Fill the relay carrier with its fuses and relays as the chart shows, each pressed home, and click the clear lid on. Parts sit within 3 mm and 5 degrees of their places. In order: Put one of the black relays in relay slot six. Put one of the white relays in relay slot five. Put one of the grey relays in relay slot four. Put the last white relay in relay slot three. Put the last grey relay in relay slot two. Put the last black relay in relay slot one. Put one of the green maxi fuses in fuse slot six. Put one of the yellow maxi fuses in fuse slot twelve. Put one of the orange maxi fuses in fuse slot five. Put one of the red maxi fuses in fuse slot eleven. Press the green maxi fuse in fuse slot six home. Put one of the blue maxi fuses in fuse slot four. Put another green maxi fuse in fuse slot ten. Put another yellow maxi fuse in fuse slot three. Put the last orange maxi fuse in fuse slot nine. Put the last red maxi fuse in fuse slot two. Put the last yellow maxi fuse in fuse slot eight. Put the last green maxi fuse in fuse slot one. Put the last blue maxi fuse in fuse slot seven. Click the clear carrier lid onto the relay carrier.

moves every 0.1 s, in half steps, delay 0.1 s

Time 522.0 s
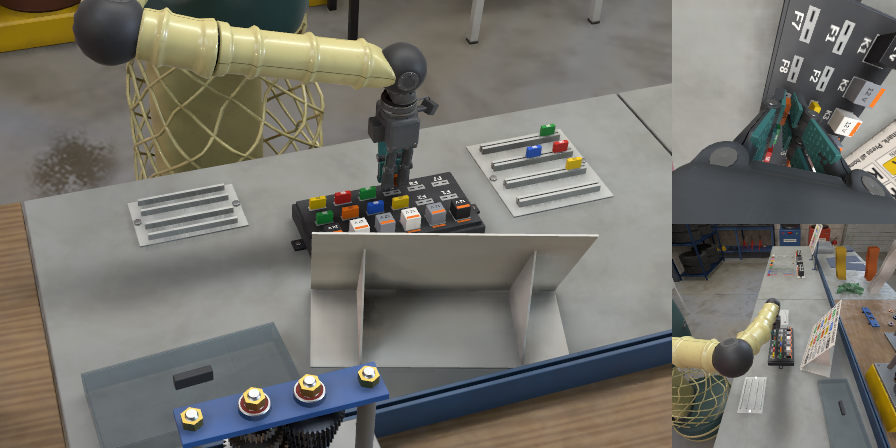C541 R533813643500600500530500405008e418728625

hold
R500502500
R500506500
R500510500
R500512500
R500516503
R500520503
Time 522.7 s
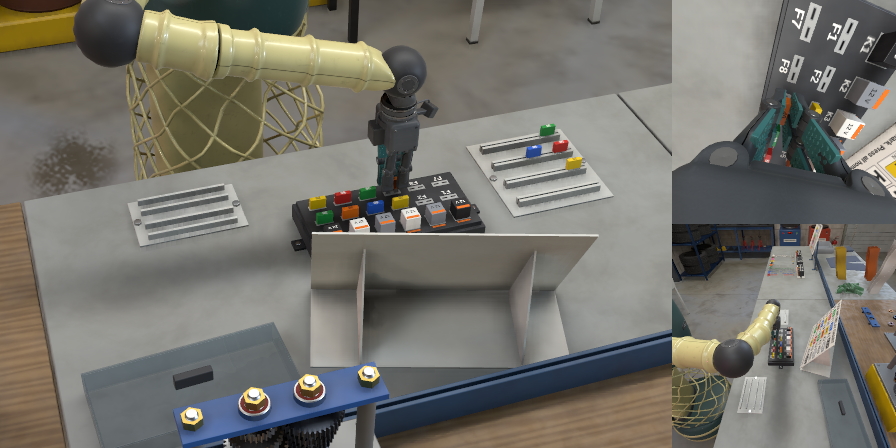C541 R533815643500600500530500405008e418729625

R501526501
R501526501e503520497
R501526501
R499516501
R499508501
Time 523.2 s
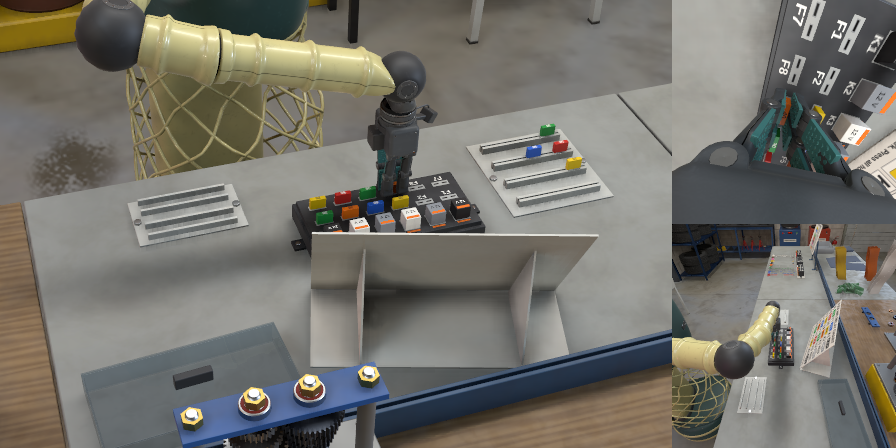C541 R533818643500600500530500405008e418731625

R500498503
R501496501
hold
hold
R500496503500500500516
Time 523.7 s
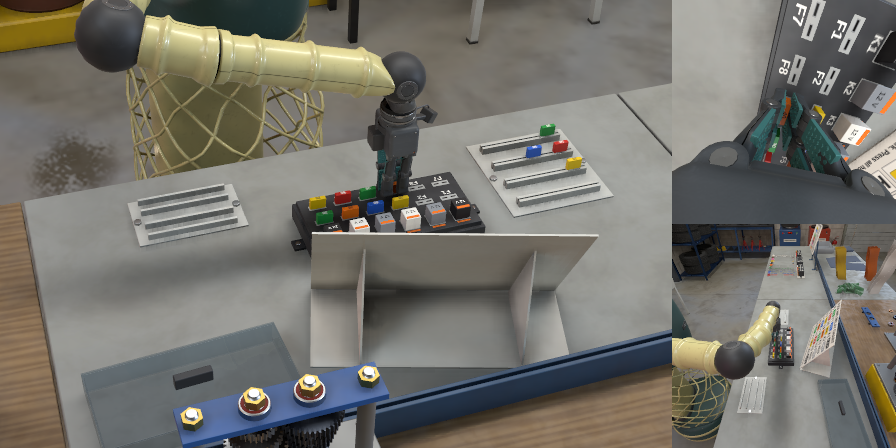C541 R533818643500600500530500405008e418730625

hold
R500498500
hold
R500494500
R500480500
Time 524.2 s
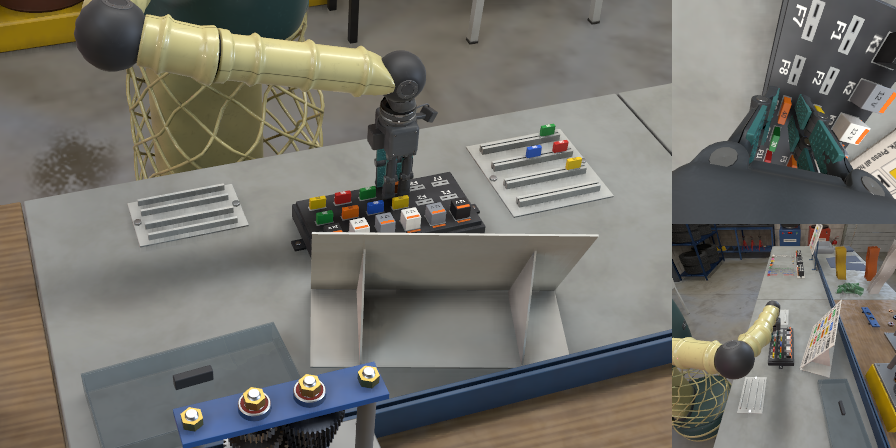C541 R533817643500600500530500405024e418730625

R507466504
R517460509
R542464518
R574472532
R600480543e600496510
